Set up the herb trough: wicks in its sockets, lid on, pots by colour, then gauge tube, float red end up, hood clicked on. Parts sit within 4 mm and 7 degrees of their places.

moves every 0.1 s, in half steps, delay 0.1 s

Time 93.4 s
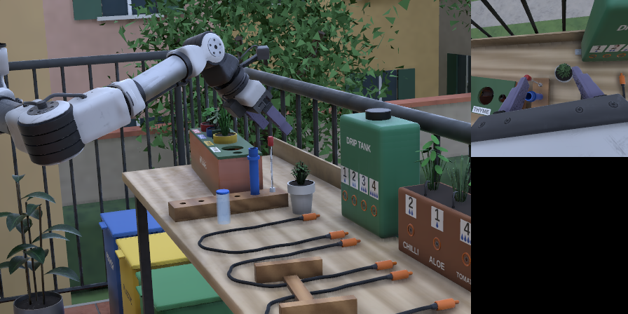C512 R519569642560573533548500412078e422551563

R513582472501510498500
R507570487
R501538496
hold
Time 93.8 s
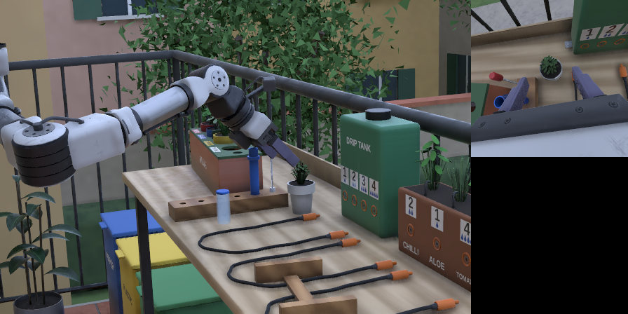C512 R522584637563572529542500409078e419560561

hold
R500500500
R504504501
R520524509
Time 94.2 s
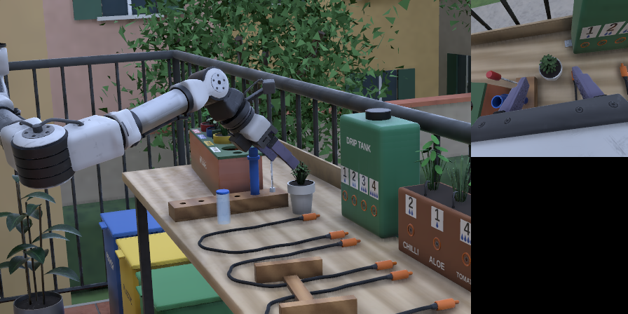C512 R522584637563572529542500409078e418560561

R537544518500502500500
R542556521
R539552518
R526548513
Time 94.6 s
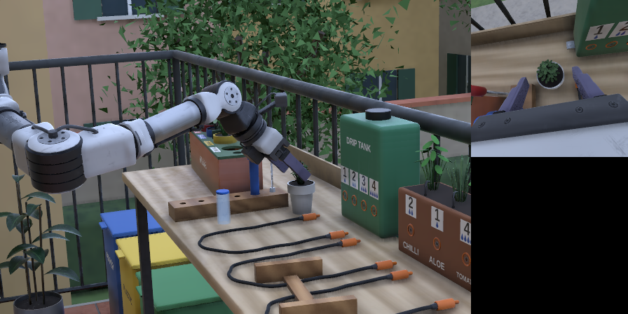C512 R529593640563572529541500409078e422564565

R516542508
R507526504
hold
hold
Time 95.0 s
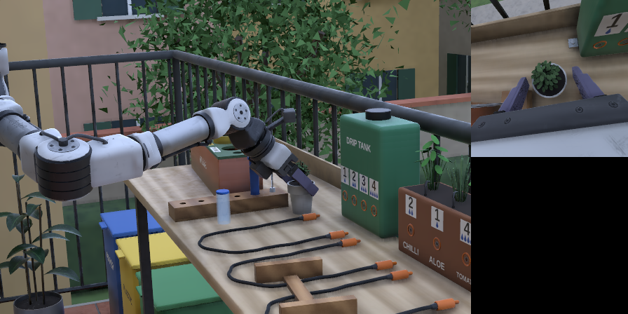C512 R532600642563572529541500409078e425568568

R500498500500500500476
R500500500
hold
hold
hold
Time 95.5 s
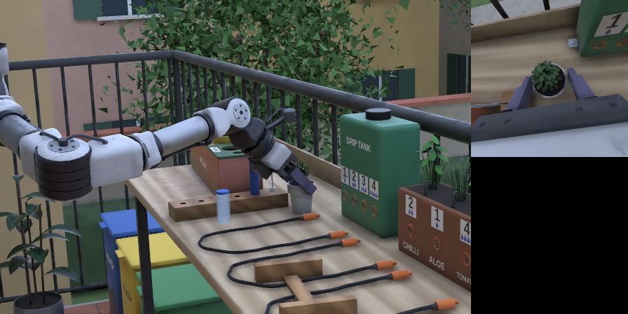C512 R532600642563572529541500409057e425568568

R500500500500500500496
R500496500
R500476500
R500456500
R500462500
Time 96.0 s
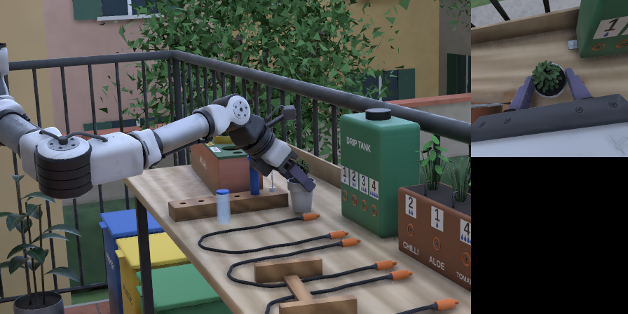C512 R532597642563572529541500409056e425567568

R500482500
hold
hold
hold
R500458500
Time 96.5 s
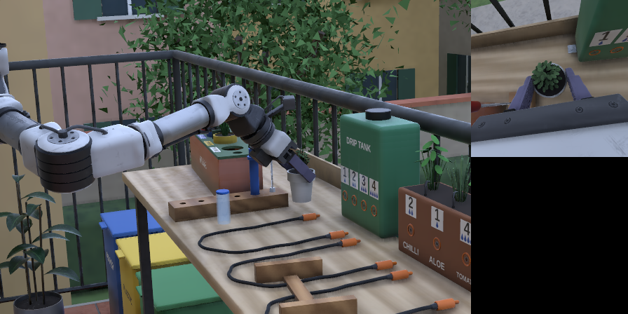C512 R532593642563572529541500409056e426564568

R501414498
R501384498
R500386500
R499388502
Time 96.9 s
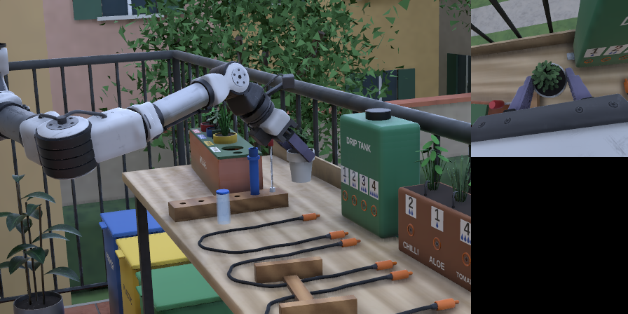C512 R532579642563572529541500409056e427557567

R497394503
R485406519
R472426538
R453456562
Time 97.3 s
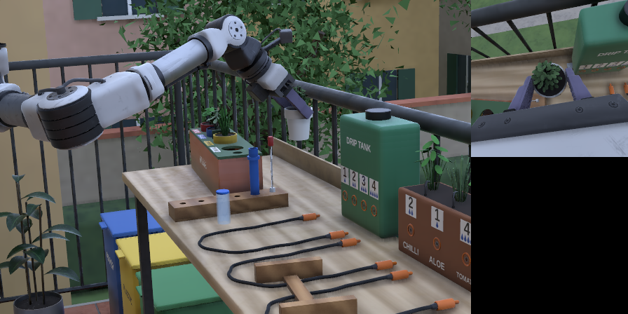C512 R531558643563572529541500409056e430545569

R441482576
R434506586
R434518588
R433528590
